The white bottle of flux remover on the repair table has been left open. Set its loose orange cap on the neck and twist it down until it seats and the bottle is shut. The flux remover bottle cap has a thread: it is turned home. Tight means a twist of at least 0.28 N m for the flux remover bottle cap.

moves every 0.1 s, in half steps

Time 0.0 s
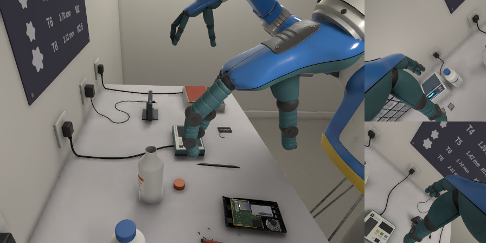C532 R511543432500600500400500490096t515488623i521606624m504606625e592532484 L520541305500600500600500510096t515512623i521394624m504394625e571523233

R503496500t500501500i500499500m500499500 L501498499t500499500i500501500m500501500
R499502496497500500500t500505501i500495501m500495500 L500498511500502500500t500489501i500512501m500512500
R493512490493498499500 L498500530500506500500t500488501i500514501
R482528484486498497500t500504501m501500500 L491504559500512500500t500486501i500513500m500512500
R470542479477496497500t500501500m500498500 L485510588500518500500t500488500i500510500m500512500
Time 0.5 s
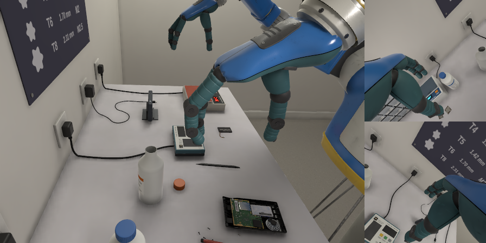C532 R509547429502600494401501489094t515493624i521601625m504603625e591534483 L519542313501600500600499504074t515498625i521410625m504408625e566523237

R463550474473496496500 L482518607500520500500t500494500i500503500m500502500
R462552473473496496500 L482526613500520500500t501483499i500511500m500506499
R463552471473496496500 L484532612501522501500t500495500i500503500m500502500
R465552470472496497500 L485540605501522501500t500485499i500511500m500508500
R466552469472496497500 L486550597501522501500t499506500i500497500m500502500
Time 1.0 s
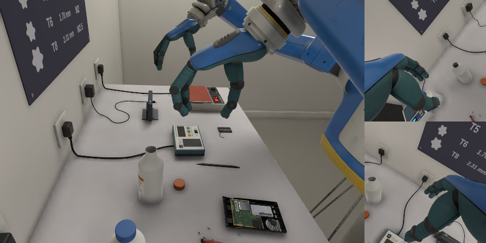C532 R499561422507595470401502485093t515493624i521601625m504601625e585547482 L513551341501600500599499486048t515482624i521421626m504416625e551526256

R468554467472496497500 L488560593501522501500
R466552469473496496500 L487568586501522501500e473534555
R465552467473496496500 L488576579501522501500
R466552466473496496500 L490584569501522501500
R468554464472496497500 L491594562501522501500
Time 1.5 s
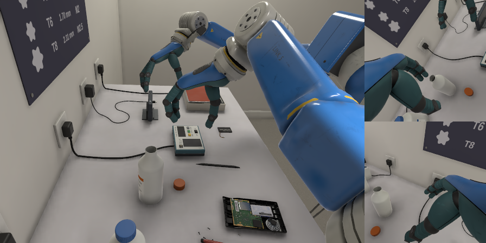C532 R490575413513585448402503481093t515493624i521601625m504601625e579562476 L510570362500600499594499467060t515491624i521416625m504416625e543535271

R468554464472496497500 L493600552501522501500
R469554466473496496500 L494602542501522501500
R471552464473496496500 L497604534501522501500e501556518
R472552463473496496500 L497606528501522501500e504554516
R475554460473496496500 L498608521500522500500e507556513
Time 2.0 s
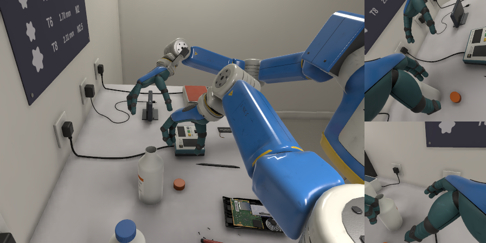C532 R483587404518571432403502477093t515493624i521601625m504601625e574576467 L508595372500600500587500451060t515491624i521416625m504416625e543550277

R475554457473496496500 L500612514500522500500e511560506
R482548459475496497500 L500602508501518501500e513554504
R488538465479498498500 L501586504503516500500
R496526473486500497500 L503560500500512500500
R503516480490500499500 L503538497500508500500
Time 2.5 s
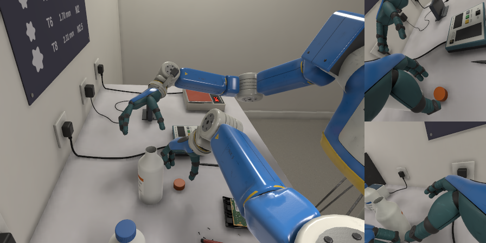C532 R478599394522554419404500474093t515493624i521601625m504601625e571587457 L507620375500600499578499437060t515491624i521416625m504416625e546562278

R504506487 L501518499
hold
hold
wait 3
R504494499 L503494497
hold
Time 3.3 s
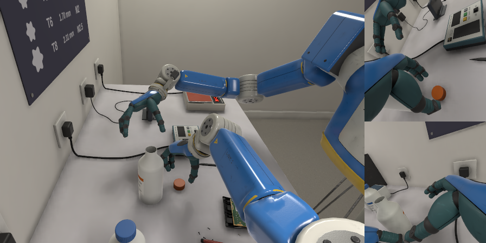C532 R479600393522553418404500474093t515493624i521601625m504601625e571588456 L507622375500600500578500437060t515491624i521416625m504416625e546563278

R503494497
L504496499
hold
hold
L501506499t500494500i500505500m500505500
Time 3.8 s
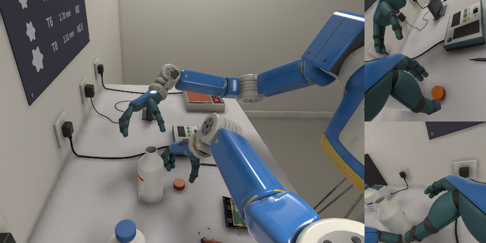C532 R479599393522553418404500474093t515493624i521601625m504601625e571588456 L508621375500600500578500437060t515491624i521416625m504416625e546563278

L501514499
L500528500501502501500i500505500m500505500
L500536500t500496500i500505500m500505500
L501538499t500496500i500505500m500505500
L503530500t500496500i500505500m500505500
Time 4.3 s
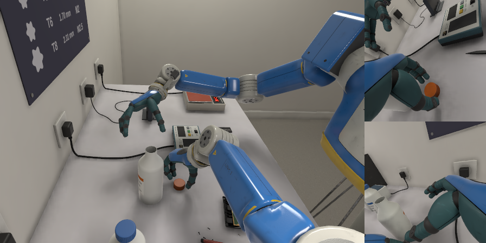C532 R479599393522553418404500474093t515493624i521601625m504601625e571588456 L507630375500600500577500436044t515483624i521425625m504424625e547568278

L501518499t500496500i500505500m500504500
L501510499t500496500i500505500m500504500
Lt500496500i500505500m500504500
Lt500496500i500505500m500504500
Lt500496500i500505500m500504500
Lt500499500i500503500m500504500
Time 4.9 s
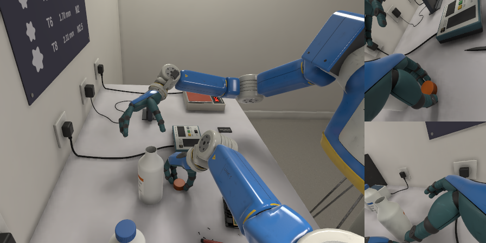C532 R479599393522553418404500474093t515493624i521601625m504601625e571588456 L507632375500600500577500436031t515478625i521432626m504432625e548570279

Lt500501500i500500499m500504500
Lt500497499i500503499m499500500
Lt501489498i500507498m500501499
Rt500504501i500498500m500499500 L501492499500496500500
Rt500510502i500494501m500497500 L501480499500490500500t501489498i500507499m500502499
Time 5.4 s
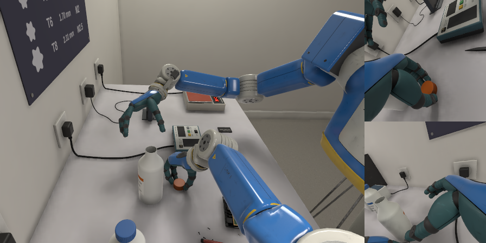C532 R479599393522553418404500474090t515495624i521599625m504600625e571588456 L507631375500600500578500438029t515477624i521434625m504432625e548570279

Rt500504501i500498501m500499500 L500462503500480500500t501489498i499508498m500503499
Rt500508501i500495501m500497500 L499444507500470500500t501489498e489482520
R503496500t500499500i500499500m500499500 L494432511500464500500t501488498i499509498e486478528
Rt500504500i500496500m500497500 L491428514500460500500e484474535
Rt500495499i500503499m500499500 L490430513500460500500
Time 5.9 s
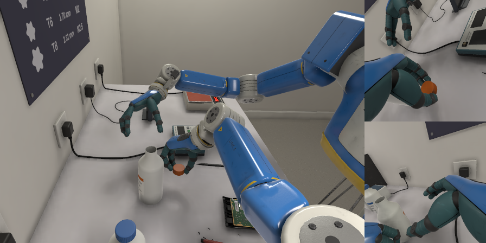C532 R479599393522553418404500474079t515502626i521594626m504597625e571588457 L506617377500600500593500462028t515476624i521434626m504433625e546566284

Rm500501500 L487430513500460500500t501487497m500504499
Rm500501500 L486432511500462500500
L484432510500462500500i500510497
R503500492 L482430507499460501500
R507508482 L480432503499460501500t501486497
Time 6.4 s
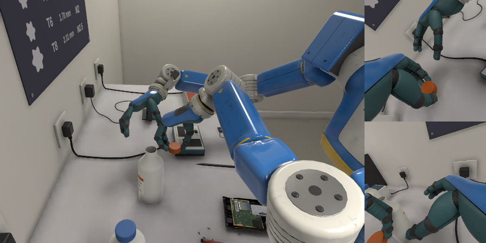C532 R479600393522553418404500474086t515497625i521597626m504597625e571589456 L501600380500600500600500496028t515476624i522434625m504433625e543559295

R513520465 L479434496500460500500e491460540
R516530448500498500500 L477434489500462500500e490444530
R519536437 L475438480500462500500t501485496i499510497e488428525
R520540432 L469444469500460500500m501504499e491422511
R522540431 L469454457499460501500i499511497e494430506
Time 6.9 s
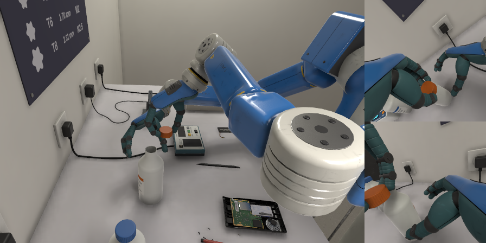C532 R483609379523553418404500473086t515497625i521597625m504597625e573594452 L494586376501600500595499531028t515476624i521434625m504433625e540544302

R520540432e506530469 L469464449499462501500e497450497
R519536437e506528469 L471478447500464500500e499476496
R516530448 L474492453500470500500
R512520460 L480500466500478500500
R510514473 L487504479500484500500
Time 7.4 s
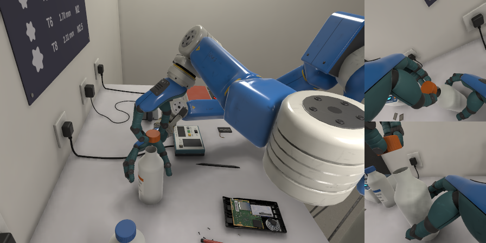C532 R487617366523553418404500473086t515497625i521597625m504597625e575600446 L487583365501600500584499554028t515476624i521434625m504433625e540538301

R506504486 L494502489
R504500493 L499500496499496501500
hold
hold
hold
Rt500504500i500495500m500495500
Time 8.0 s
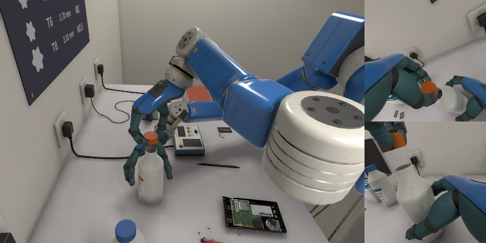C532 R487618365523553418404500473085t515497625i521597626m504597625e575600445 L486583364500600499582500557028t515476624i521434625m504433625e540538301

hold
Ri500496500m500495500
Rt500503500i500496500m500495500
Rt500503500i500496500m500495500
Rt500503500i500496500m500495500
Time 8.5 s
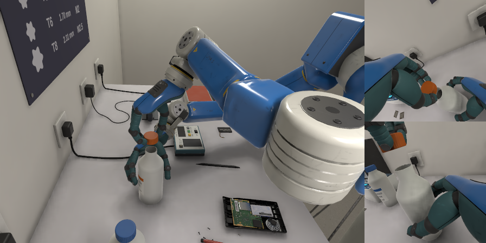C532 R487618365523553418404500473071t515503625i521589625m504589625e575600445 L486583364500600499582500557028t515476624i521434625m504433625e540538301

Rt500503500i500496500m500495500
Rt500503500i500495500m500495500
Rt500503500i500495500m500495500
Rt500503500i500495500m500501500
Rt500503500i500495500m500502500
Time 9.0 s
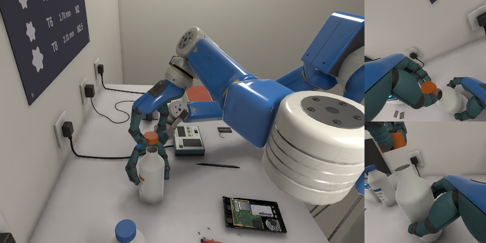C532 R487618365523553418404500473063t515506625i521583626m504585625e575600445 L486583364500600499582500557028t515476624i521434625m504433625e540538301

Rt500504500i500497500m500498500
Rt501517499i500489499m500492499
Rt502530496i500481497m500488498
Rt502534494i499478496m500488497
R503498500t502535493i499476496m500486498
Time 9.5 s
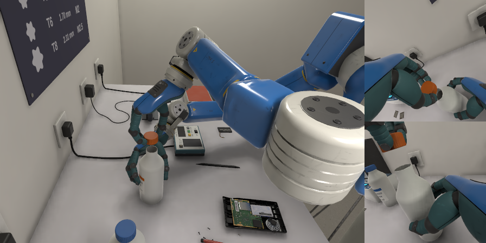C532 R487618365523553418404500473057t516510625i521581625m504582625e575600445 L486583364500600499582500557028t515476624i521434625m504433625e540538301

R503500500m500486498
hold
R501502499
hold
hold
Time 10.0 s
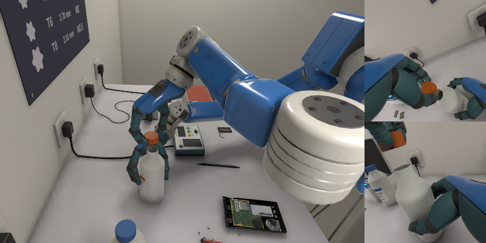C532 R487618365523553418404499473056t516509625i521579625m504580625e575600445 L487583364500600499582500557028t515476624i521434625m504433625e540538301

R501502499500500497500 L501500499
L504506499
L506508500
L504510501e501496499
L504510501e500490503
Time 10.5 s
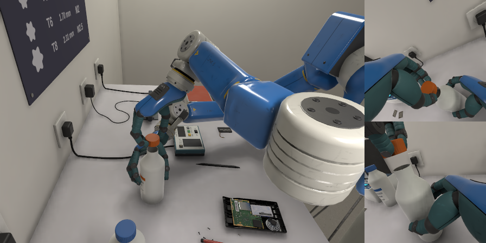C532 R487618365523553418404500473056t516509625i521579625m504580625e575600445 L487585365500600499582500557028t515476624i521434625m504433625e540539301

L503510500e500490503
L503508500e500496503
L501510499
Rt501536492 L500510497
L501510499
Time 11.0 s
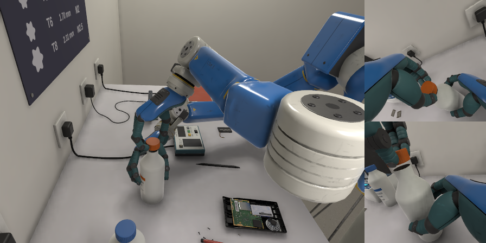C532 R487618365523553418404500473056t516509625i521579625m504580625e575600445 L487588365500600499582500557028t515476624i521434625m504433625e540538301

L501510499
L501510499
L500510497
L501510499
L501510499t502485496m500505498
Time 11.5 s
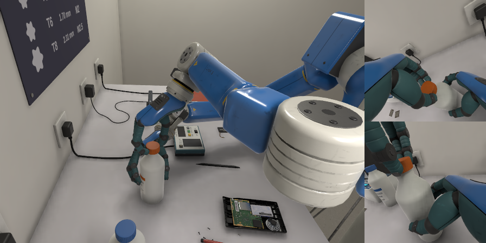C532 R487618365523553418404500473056t516509624i521579625m504580625e575600445 L488591365500600499582500557028t515476624i521434625m504433625e540540301

L501510499
L500510497
L501510499
L503508497
L503508497501500499500
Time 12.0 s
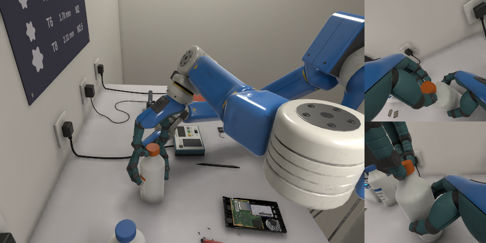C532 R487618365523553418404500473056t516509624i521579625m504580625e575600445 L487593365500600500582501557027t515475624i521435625m504433625e540541302

R499498499500500500500 L500498497500500500500
hold
L501500499500500500500
R501498499
hold
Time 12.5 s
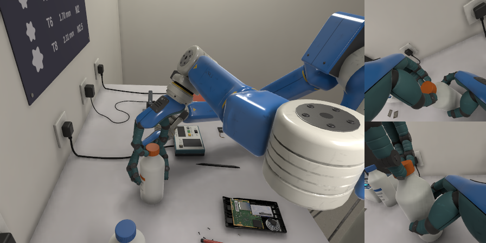C532 R487618365523553418404500473056t515509624i521579625m504580625e575600445 L487593365499600500582501557027t515475624i521435625m504433625e540541302

hold
L503500497501518499500i499512496
L504500499501540499500t501484496m500506498
L504500499501568499500t501483496i499513496
L504500499500588500500
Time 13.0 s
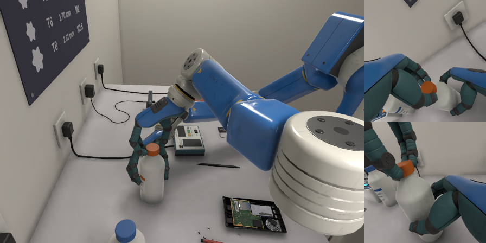C532 R487618365523553418404500473056t515509624i521579625m504580625e575600445 L487593365500600500594500535027t516476624i521435625m504433624e540541294

L506500497500600500500e506494412
L506500497500602500500
L504500496500602500500
L504502496501600499500
L503500494501596499500
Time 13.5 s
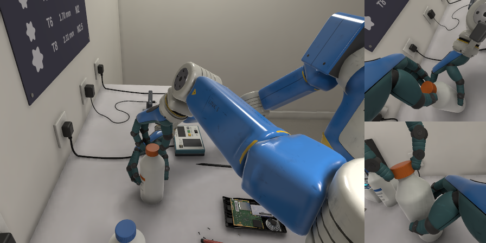C532 R487618365523553418404500473056t515509624i521579625m504580625e575601445 L488593365500600500587500450026t516476624i521435625m504433624e542541276

L503502494500590500500e507504476
L501502496500590500500
L501500496500588500500
L500502494501590499500
L500502494500596500500t499483496m501505499
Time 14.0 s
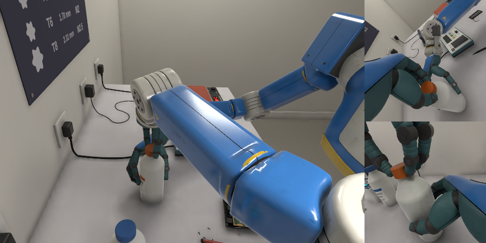C532 R487618365523553418404500473056t516510624i521580626m504581625e575601445 L489593365500600500520500402027t516476624i521435625m504433624e542545276

L500502494500602500500
L501502496500602500500
L501502496501594499500e491484619
L500502497500574500500
L500500497500548500500
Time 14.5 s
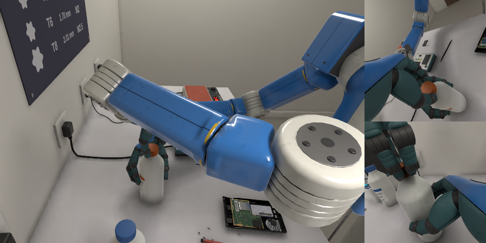C532 R487618365523553418404500473056t516510624i521580626m504581625e575600445 L488593364500600501447501415027t515476624i521435625m504433625e540545299

L501500496499524501500
L501502496
hold
hold
Rt501535493i499477495m501487497 L501498499500500500500
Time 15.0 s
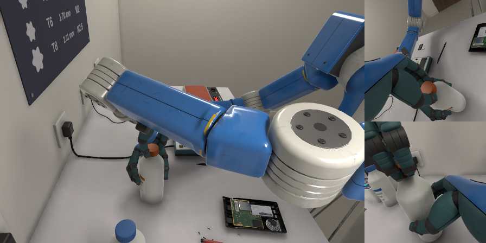C532 R487618365523553418404500473056t516510624i521580626m504581625e575600445 L489593364500600500442500419027t515476624i521435625m504433625e540544304

hold
hold
hold
L503498497
hold
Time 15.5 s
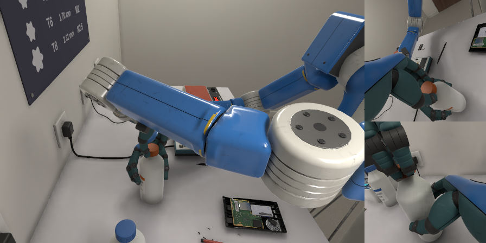C532 R487618365523553418404500473056t516510624i521580625m504581625e575600445 L489593364500600500442500419027t515476624i521435625m504433625e540544304

hold
L501498499
hold
hold
L503498497
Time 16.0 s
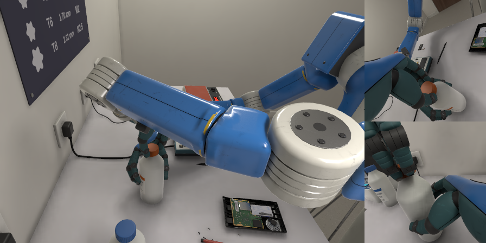C532 R487618365523553418404500473056t516510624i521580625m504581625e575600445 L489593364500600500442500419027t515476624i521435625m504433625e540544304

hold
hold
L501498499500496500500t500490498i499508498m500503499
L501500499500494500500t500498500i500501500m500501500
L500500497500488500500t500502500i500498500m500498500
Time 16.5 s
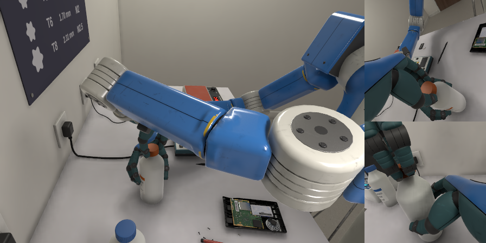C532 R487618365523553418404500473056t516510624i521580625m504581625e575600445 L489593364500600500444500417029t515477624i521434625m504432625e540544303

L500500497500482500500t500503500i500496500m500496500
L501500499500468500500t500507500i500491500m500492500
L501498499500452500500t500505500i500490500m500493500
L503496497500428500500t500503500i500494500m500496500
L503496500501408501500e509500398
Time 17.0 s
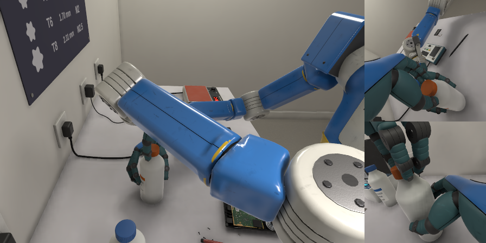C532 R487618365523553418404500473056t515509624i521579625m504580625e575600445 L488593364500600499484499401044t515483624i521424625m504424625e541547289

L504498501501402501500
L504496501503402500500
L503496503503408500500
L501496501503412500500
L501496501501412499500e500480497
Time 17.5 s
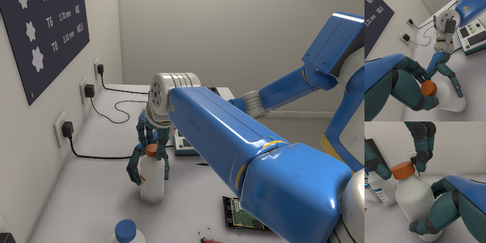C532 R487618365523553418404500473056t515509624i521579625m504580625e575600445 L488593365500600500560500420044t515483624i521424625m504424625e543540273

L500496500501408499500
L499498501500402500500
L496496501501396501500
L499498501501394501500e487494569
L499496501500390500500
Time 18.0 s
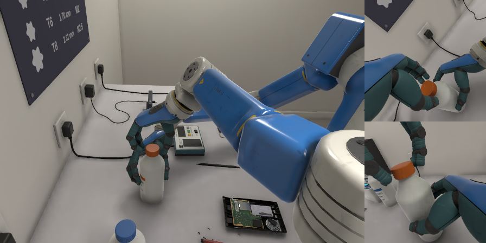C532 R487618365523553418404500473056t515509624i521579625m504580625e575600445 L488593365500600500600500495044t515483624i521424625m504424625e541538282

L499496499500394500500
L500498500500414500500e497502579
L500498497499438501500
L501498496499466501500
L503498497500486500500
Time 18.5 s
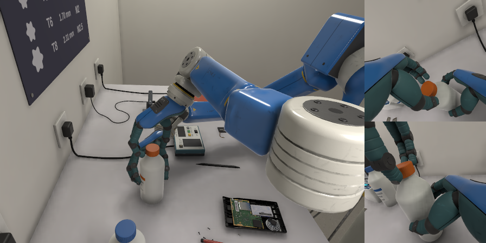C532 R487618365523553418404500473056t515509624i521579625m504580625e575601445 L487593365499600500587501550044t515483624i521424625m504424625e539538299

hold
hold
hold
hold
hold
